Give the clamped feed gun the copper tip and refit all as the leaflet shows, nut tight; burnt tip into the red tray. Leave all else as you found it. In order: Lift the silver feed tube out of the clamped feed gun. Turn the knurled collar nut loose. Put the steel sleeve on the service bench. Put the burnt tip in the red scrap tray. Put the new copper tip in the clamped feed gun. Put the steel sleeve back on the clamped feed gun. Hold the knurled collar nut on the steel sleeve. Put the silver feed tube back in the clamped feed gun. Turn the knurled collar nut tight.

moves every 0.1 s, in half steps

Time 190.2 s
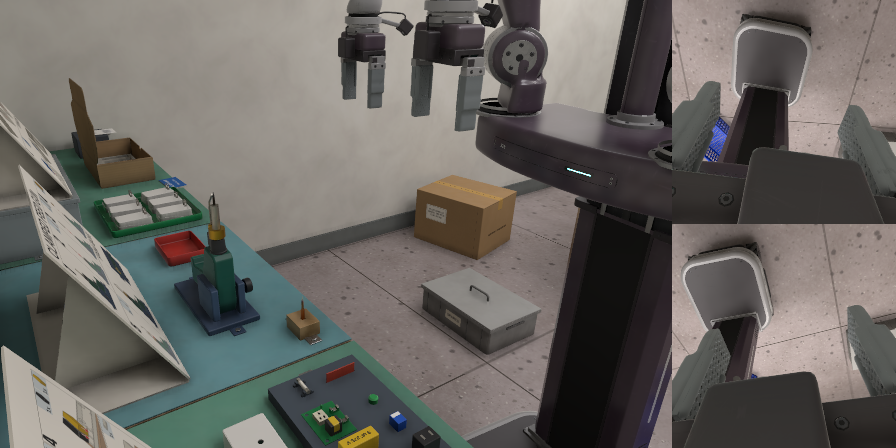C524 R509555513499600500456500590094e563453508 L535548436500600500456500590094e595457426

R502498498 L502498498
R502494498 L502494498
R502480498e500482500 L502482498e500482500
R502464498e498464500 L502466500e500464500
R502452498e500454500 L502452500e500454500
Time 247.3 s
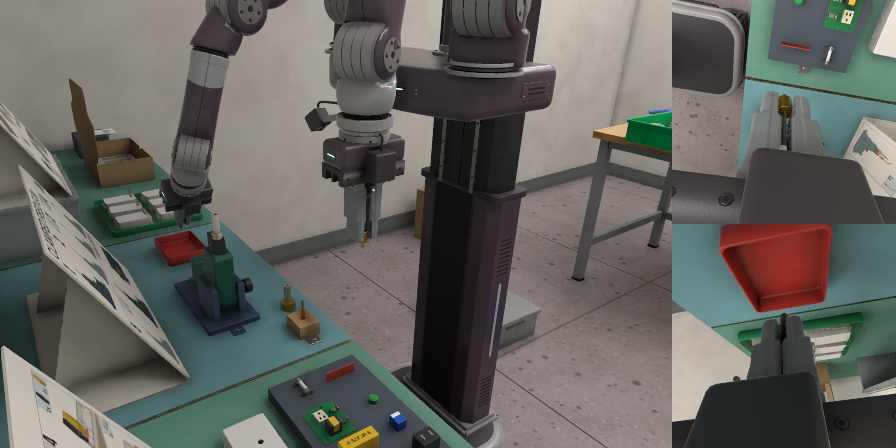C524 R411621515468580551415500447006e452512505 L505579406499600500415500447011e524458429

R484518528508500507500
R494506513
R500500506
hold
hold
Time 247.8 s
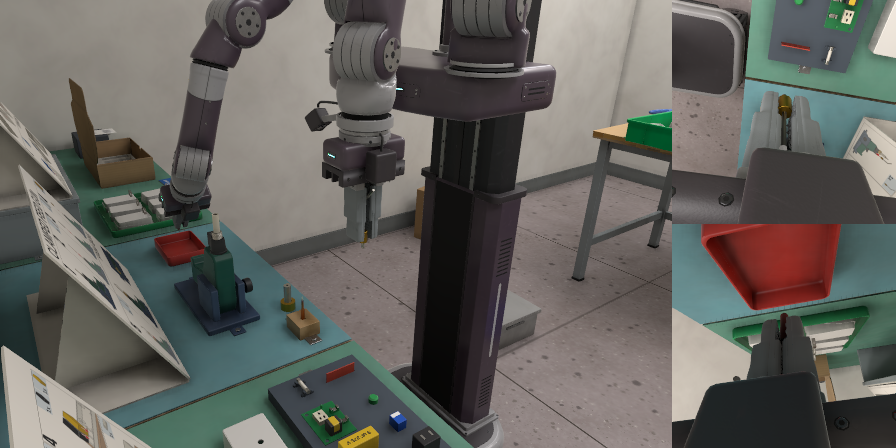C524 R409624518466577554415499447006e452516506 L505579406499600500415500447011e524458429

R497510503
R494524506
R490538511
R488548515
R488544515
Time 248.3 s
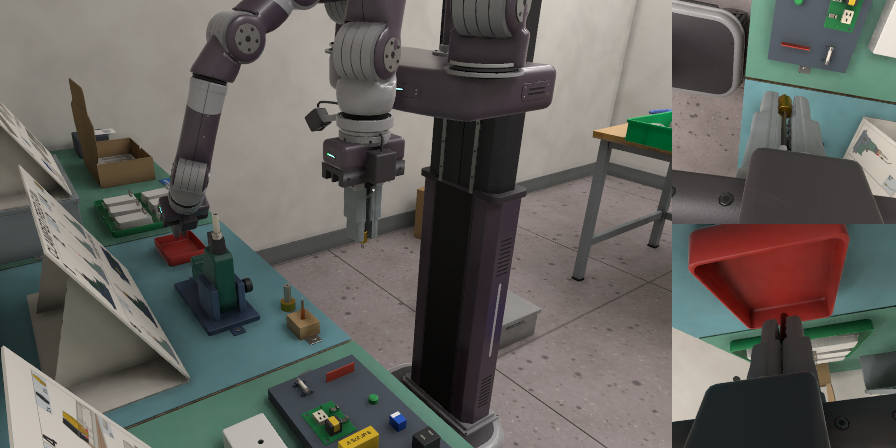C524 R407631520466577554415500447006e451525508 L505579406499600500415500447011e524458429

R492530510499498502520
R496514505
R499504502500500500500
hold
hold
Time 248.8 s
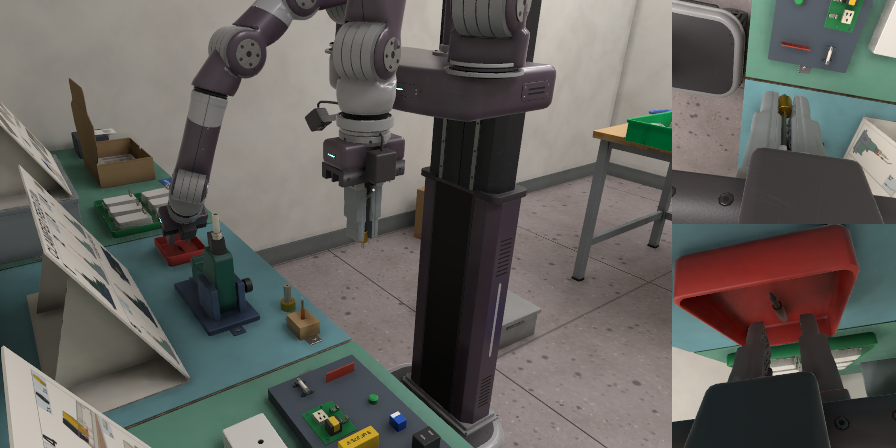C524 R406636522466577554415500447026e451530510 L505579406499600500415500447011e524458429

R501498503
hold
hold
hold
R506488496494500498500
R510474491487500494500
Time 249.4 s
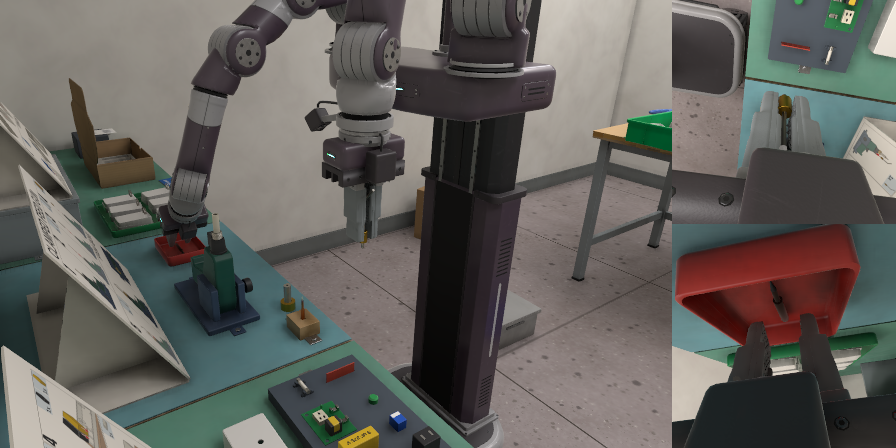C524 R406635521466578553415499447026e450528510 L505579406499600500415500447011e524458429

R516456484481500487500
R523442476474500483500
R532438469470500481500
R538442464470500481500
R548448453474500483500
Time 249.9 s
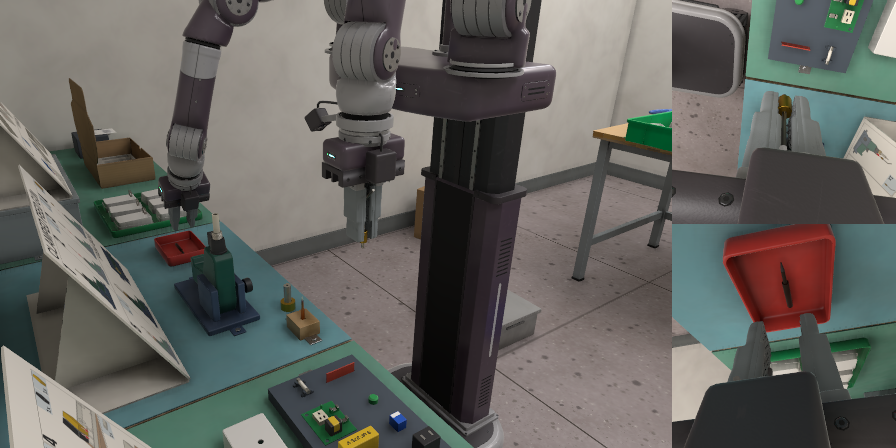C524 R413621514477591534416499446026e448505511 L505579406499600500415500447011e524458429

R560450442478500484500
R570454433482500485500
R575458429481502487500
R578462428479502486500
R577462429480500485500
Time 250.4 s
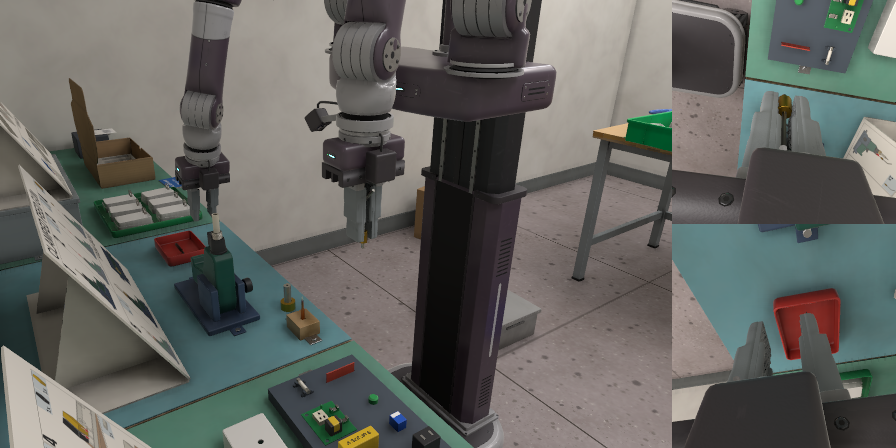C524 R430610496488598516415498447026e456488504 L505579406499600500415500447011e524458429

R578466427482500485500
R579472426481500487500
R581480424483500488500
R579490424485500488500
R577502425
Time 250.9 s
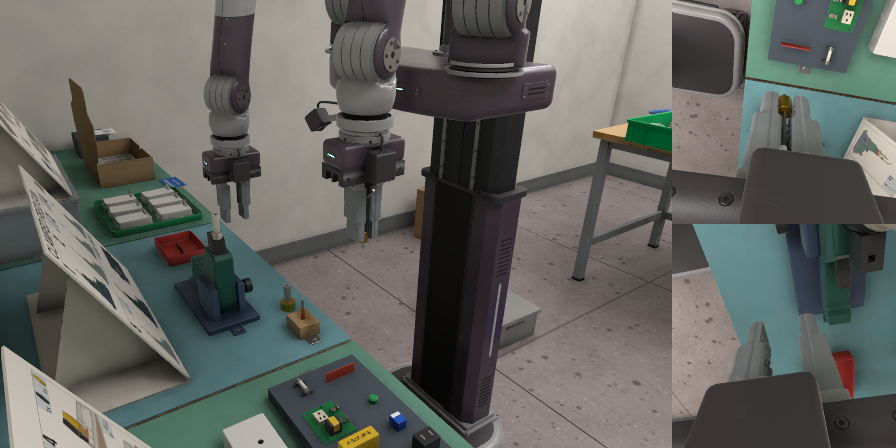C524 R451603476498600501416499447026e466480495 L505579406499600500415500447011e524458429

R575512424
R575520424
R575528424
R572532426
R570532427
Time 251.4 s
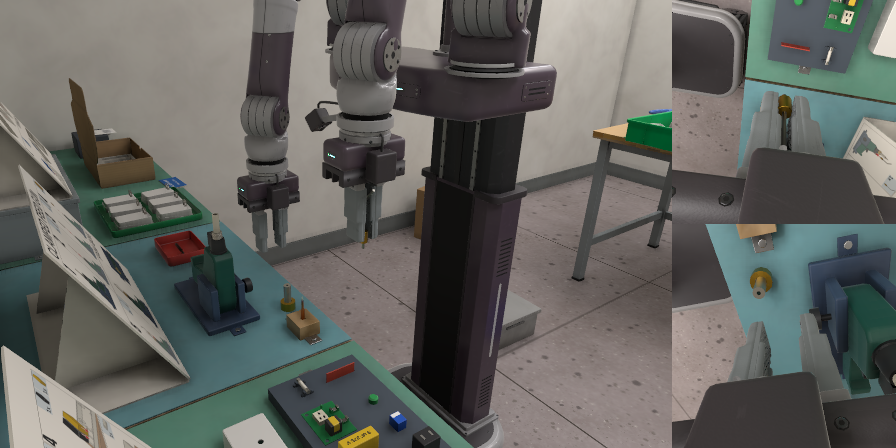C524 R470609455499600501415500447026e481489483 L505579406499600500415500447011e524458429

R568536431
R562544437
R545556456
R526562475
R511552491
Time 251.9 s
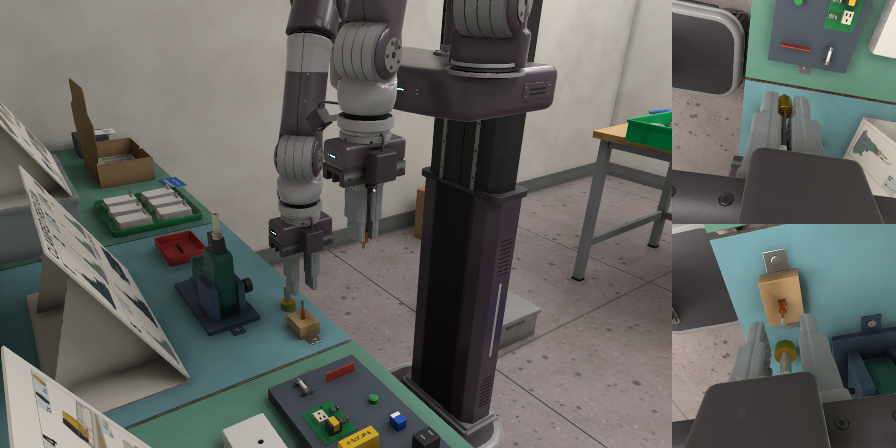C524 R484623441500600501415500447026e491506477 L505579406499600500415499447011e524458429

R504536499
R502518501
hold
hold
hold
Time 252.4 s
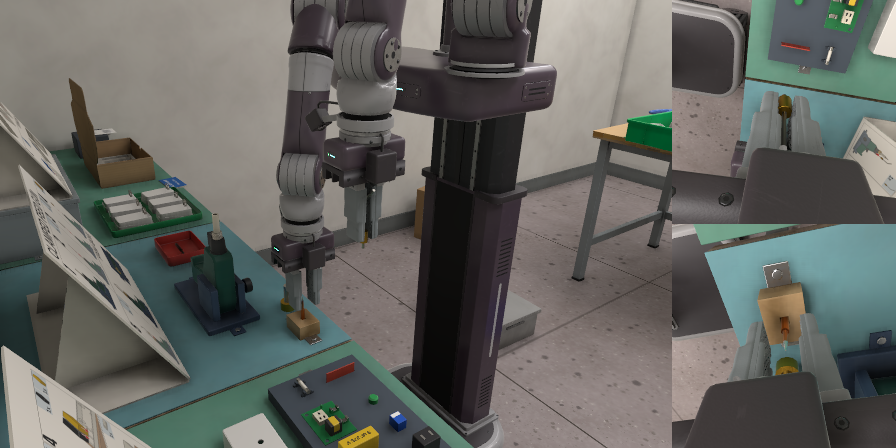C524 R484628441500600500416500446026e491511477 L505579406499600500415500447011e524458429

R501506504
R501514504
R500522506
R500524506
R498522506
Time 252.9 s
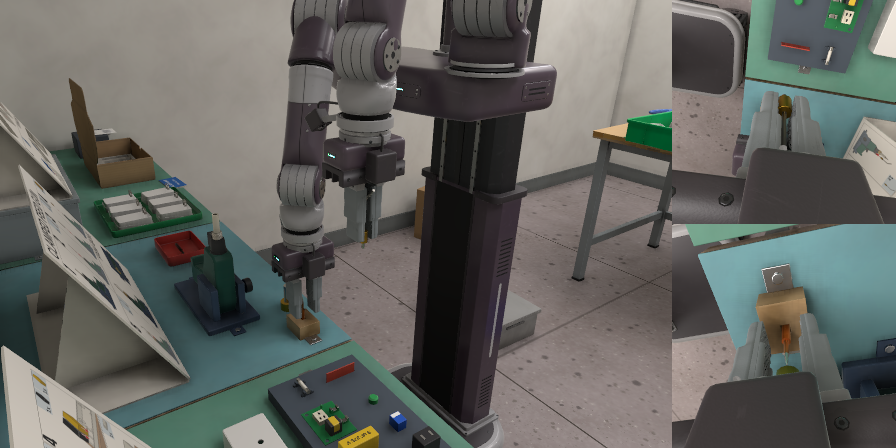C524 R484632441500600500416500447026e491515477 L505579406499600500415500447011e524458429

R499518504
R501508504
hold
R501498503
R501498503500500500474
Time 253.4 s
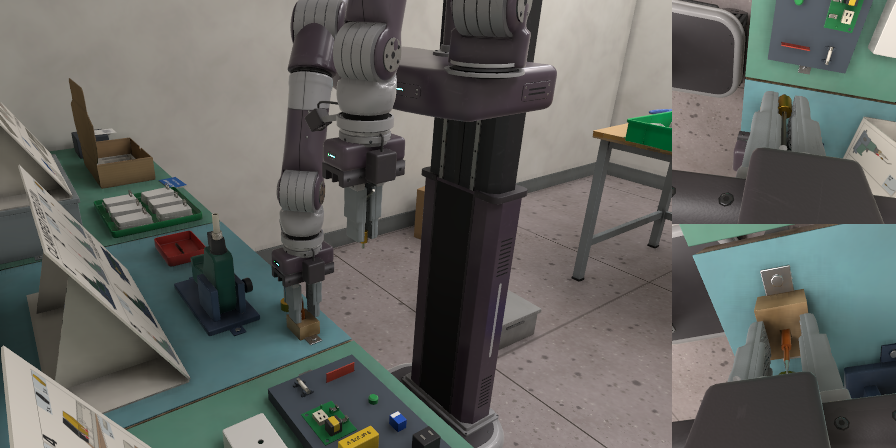C524 R484635442500600500416500447025e491517477 L505579406499600500415500447011e524458429

hold
R499498502
hold
hold
hold
R501486503
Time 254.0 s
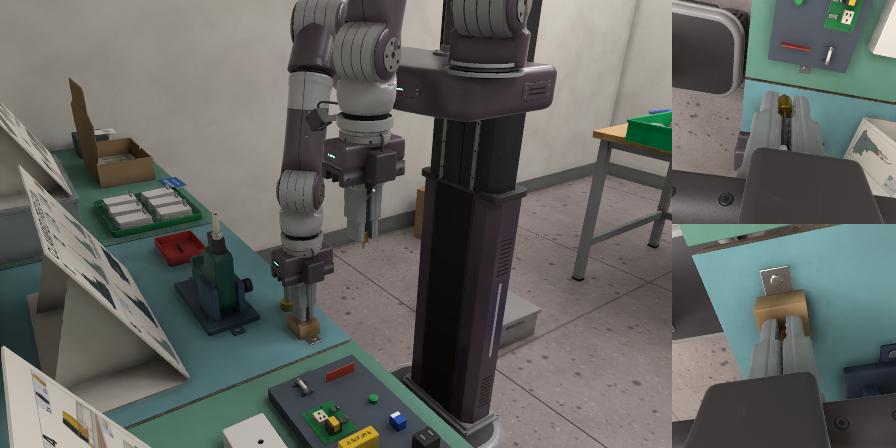C524 R484635442500600500415500447006e491518477 L505579406499600500415500447011e524458429

R501470503
R499452504
R494440504
R478428509
R461420516
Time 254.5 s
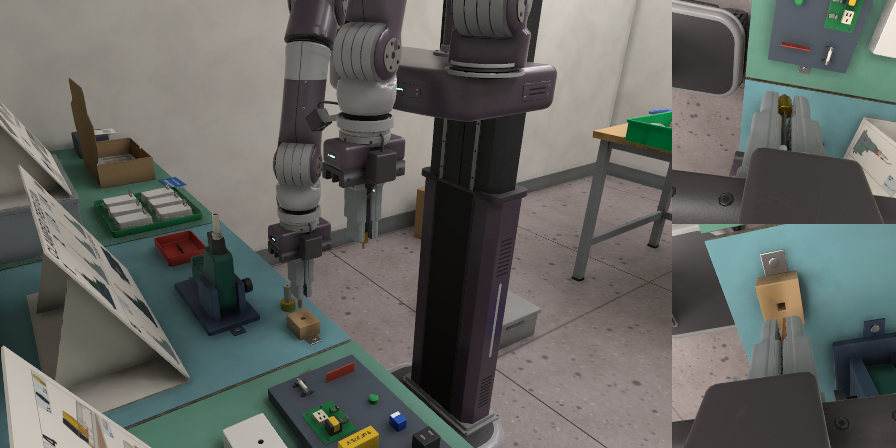C524 R483624442500600499416500446006e489504478 L505579406499600500415500447011e524458429

R449412520500500500500
R443410523
R442408522
R442408522
R442406522
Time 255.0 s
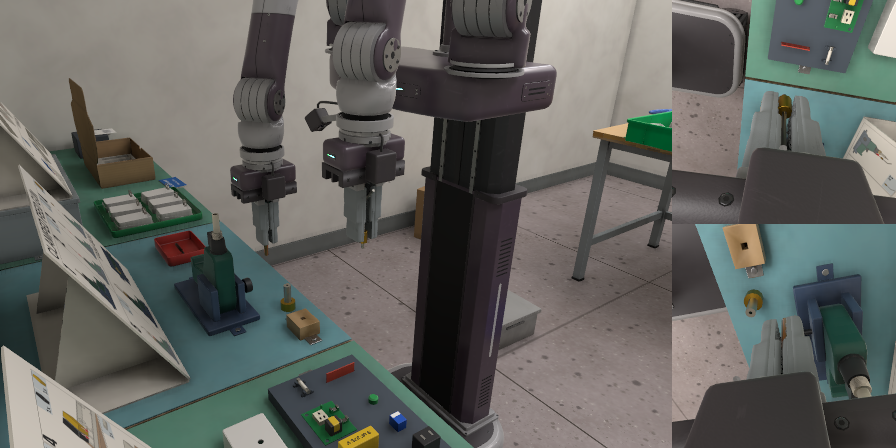C524 R467598447500600499416499446006e481483485 L505579406499600500415500447011e524458429

R440408520
R440418521
R440432521
R442462520
R447490520
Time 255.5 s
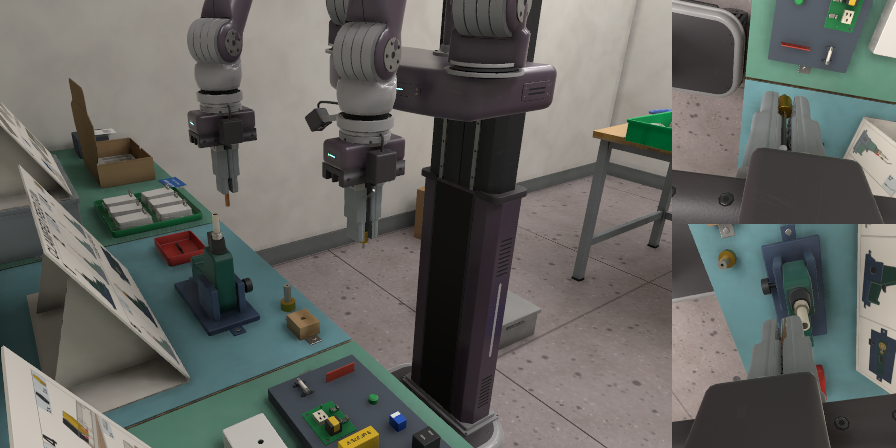C524 R451580452500600499416499446006e474470493 L505579406499600500415500447011e524458429

R465512515
R485518507
R497512503
hold
R501498503
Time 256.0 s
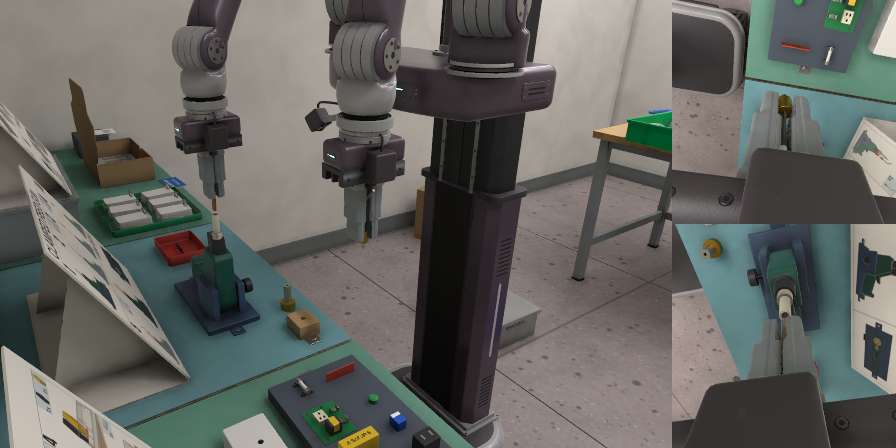C524 R446583453500600500416500446006e471473494 L505579406499600500415500447011e524458429

hold
hold
R499504502
R500508500
R502510501
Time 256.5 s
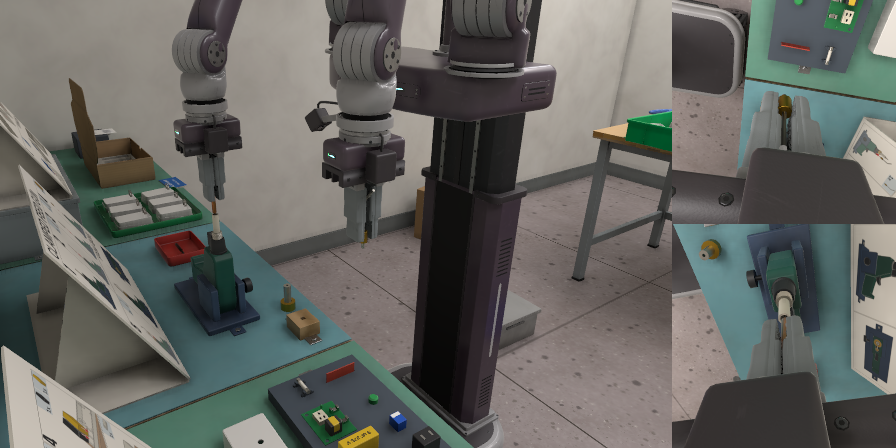C524 R446584453500600500416499446006e470474493 L505579406499600500415500447011e524458429

R501510503
hold
hold
R501498503
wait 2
R501504503
R501510503
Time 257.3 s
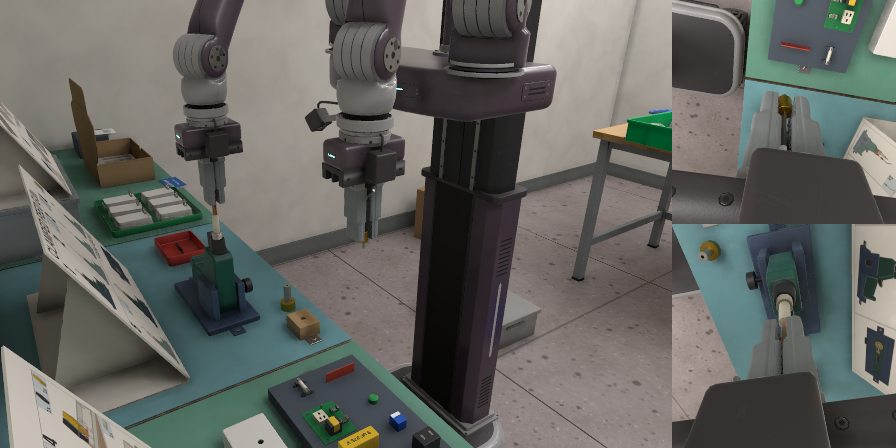C524 R446586453500600499416499446006e470475493 L505579406499600500415500447011e524458429

R501516503
R501518503
R501518503
R499514502
hold
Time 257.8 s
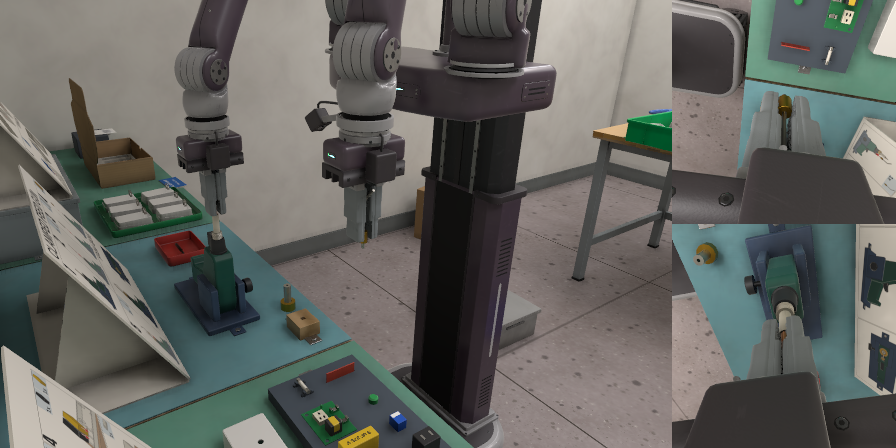C524 R446591453500600500416500446006e469479491 L505579406499600500415500447011e524458429

hold
hold
R501500503500500500528
hold
hold
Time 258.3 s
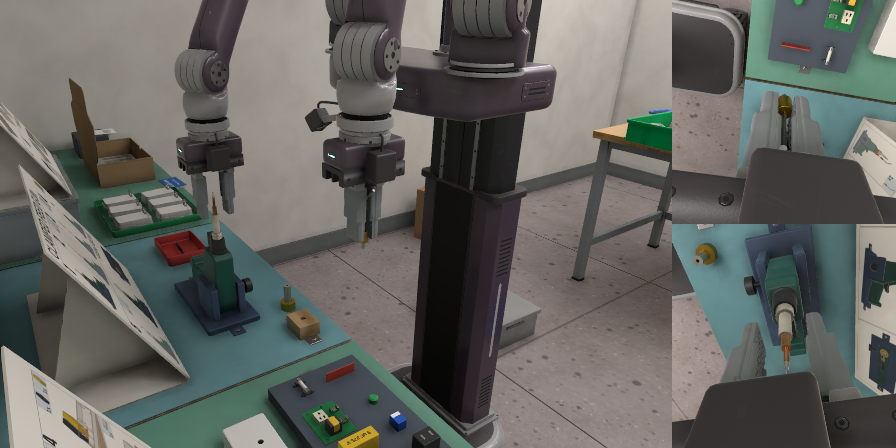C524 R446591453500600500416500446034e469479491 L505579406499600500415500447011e524458429

hold
R501492503
R504480501
R512474489
R525478471
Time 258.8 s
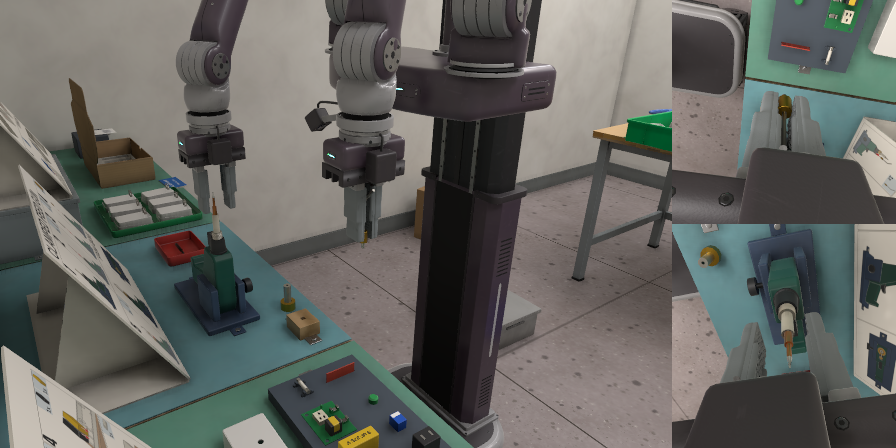C524 R448587451500600499416499446034e471477492 L505579406499600500415500447011e524458429

R537492466
R547508480
R554528502
R560548529e520506484 Le500502500
R564560548
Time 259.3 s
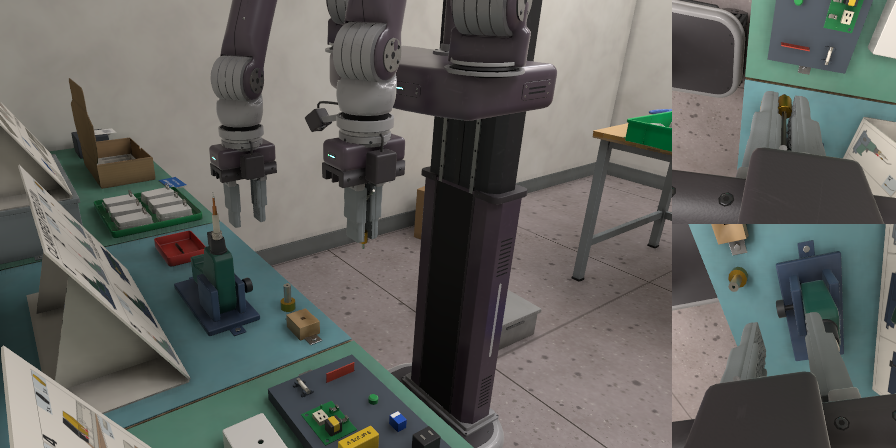C524 R462595451499600500416499446034e477479487 L505579406499600500415500447011e524458429

R566564553 L501498504
R561572549
R550584539
R534592529
R518590517
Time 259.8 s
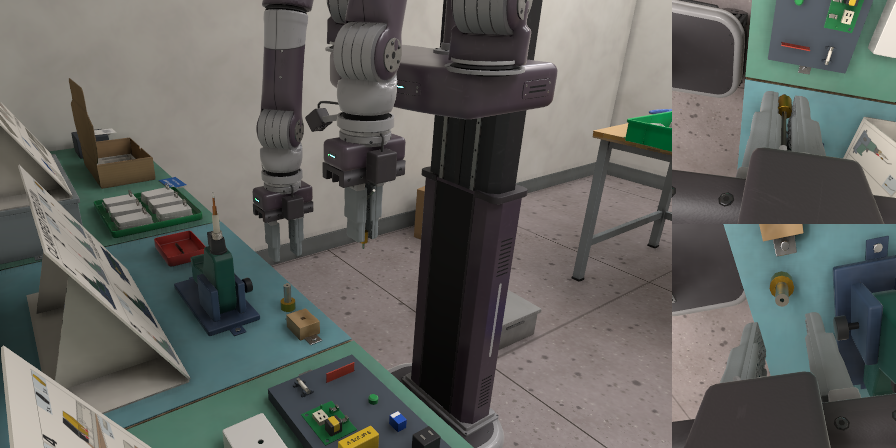C524 R475617461500600500416500446034e482491482 L505579406499600500415499447011e524458429

R506574506
R501550503
R499526502
hold
R502500501
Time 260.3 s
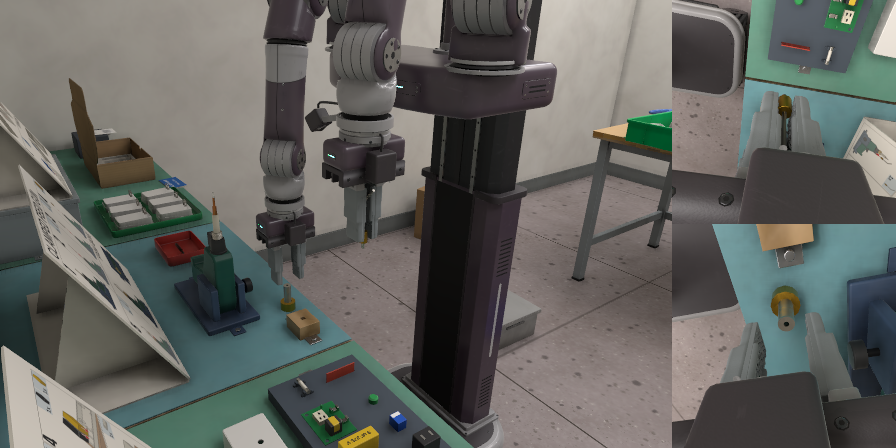C524 R475627461500600500416500446034e482503481 L505579406499600500415500447011e524458429

hold
hold
R499508502
R499518502
R499532504
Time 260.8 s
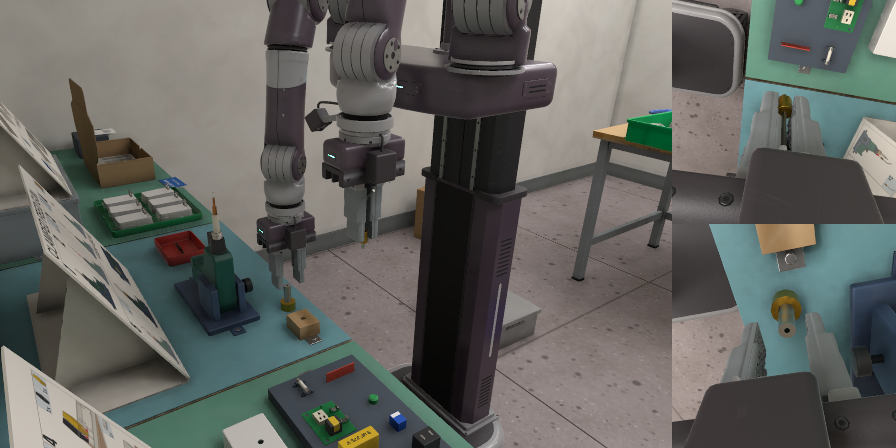C524 R475629461500600500416500446034e482505481 L505579406499600500415500447011e524458429

R497538501
R499534502
R499524502
R501512504
hold
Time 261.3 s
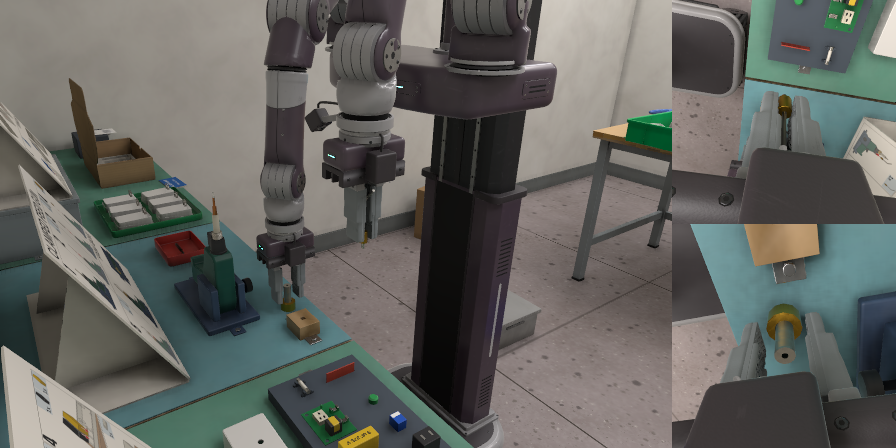C524 R475637461500600500416500446034e481513481 L505579406499600500415500447011e524458429

hold
R499498502498500499466
hold
hold
hold
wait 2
